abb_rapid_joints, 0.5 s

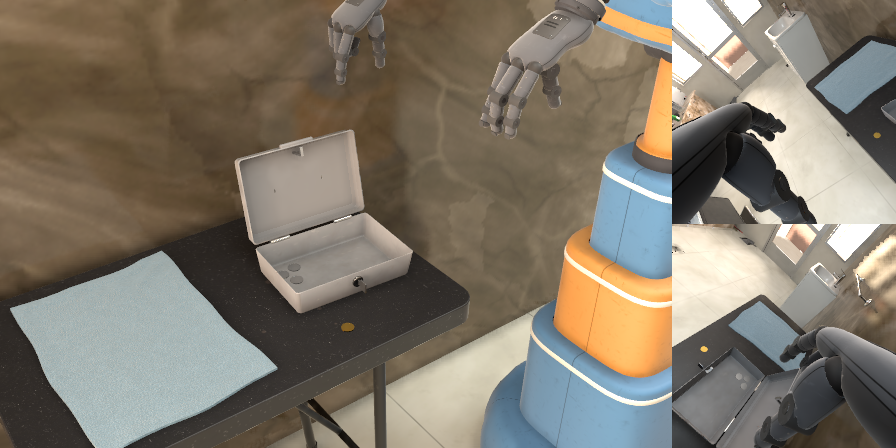R joints 22 34 -24 95 28 -67 19, 534 -296 379, -1 0 -100, 100 9 -1, 58, tips 17 -5 124, 28 95 125, 6 44 74, -13 40 66. L joints 47 23 -57 97 21 -83 55, 543 100 444, 0 0 -100, -100 0 0, 96, tips 17 13 122, 29 -106 124, 6 -107 125, -18 -107 121. Torso joints 674. Camera 1315 779 895, -47 -70 -54, -82 57 -1
T_ROB_R: MoveAbsJ [22.2,33.8,-23.5,95.3,28.1,-67.2,18.8], vmax, fine, tool0;
T_ROB_R: g_MoveTo 58.1;
T_ROB_R: Set_thumb [17.0,-5.2,124.0];
T_ROB_R: Set_index [28.0,95.3,125.1];
T_ROB_R: Set_middle [5.6,43.5,74.4];
T_ROB_R: Set_ring [-13.1,40.0,66.4];
T_ROB_L: MoveAbsJ [47.4,22.6,-57.2,96.7,20.9,-83.5,55.2], vmax, fine, tool0;
T_ROB_L: g_MoveTo 96.0;
T_ROB_L: Set_thumb [16.8,12.6,122.0];
T_ROB_L: Set_index [29.1,-105.9,123.5];
T_ROB_L: Set_middle [5.6,-106.9,124.6];
T_ROB_L: Set_ring [-18.0,-107.0,121.0];
Set_torso [674.3];

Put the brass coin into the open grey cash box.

T_ROB_R: MoveAbsJ [38.2,19.7,-30.9,77.3,24.5,-67.0,15.0], vmax, fine, tool0;
T_ROB_R: g_MoveTo 40.4;
T_ROB_R: Set_thumb [17.1,7.5,116.7];
T_ROB_R: Set_index [27.6,85.4,119.1];
T_ROB_R: Set_middle [5.6,43.5,75.4];
T_ROB_R: Set_ring [-12.9,39.9,66.8];
T_ROB_L: MoveAbsJ [45.4,29.7,-54.1,100.0,24.1,-80.9,52.1], vmax, fine, tool0;
